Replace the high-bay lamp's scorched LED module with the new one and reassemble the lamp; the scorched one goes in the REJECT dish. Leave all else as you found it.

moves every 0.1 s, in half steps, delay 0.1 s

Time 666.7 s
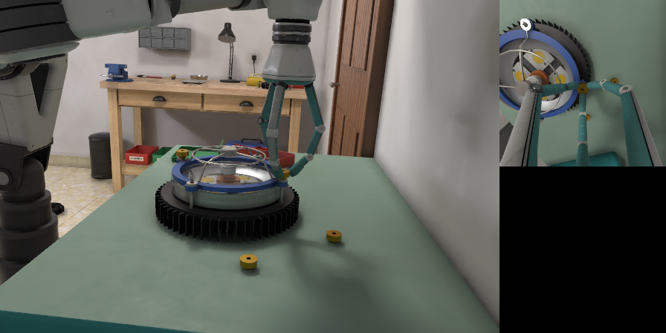C516 R516550412500600499538499407018t500485698i513508699m486508699e438493365

R498498502502648500500e498496498
R498498502500630500500
R498496502500586500500
hold
hold
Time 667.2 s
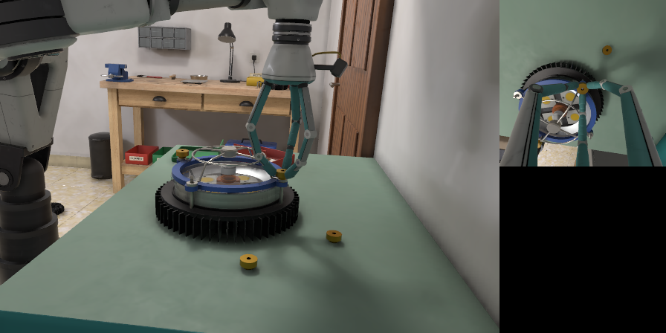C516 R515550412500600500453500412018t500484698i513508699m486508699e437492365

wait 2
Rt500513496i485490494m515489494
Rt500505499i494496498m506495498
Rt500499500i501500500m499500500
Rt500499500i501501500m499500500
Rt500499500i501501500m499501500
Rt500499500i501501500
Ri501500500
R496494503500486500500
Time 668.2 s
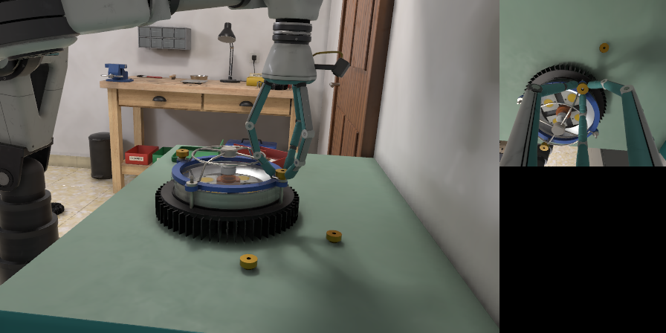C516 R516550412500600500451500413024t500482699i515510699m484509699e437492365

R496488503500464500500
R496484503500426500500
R498482502498390500500m499500500e500496502
R498484502498364498500i501500500
R498488502498354500500t500499500i502501500m499501500
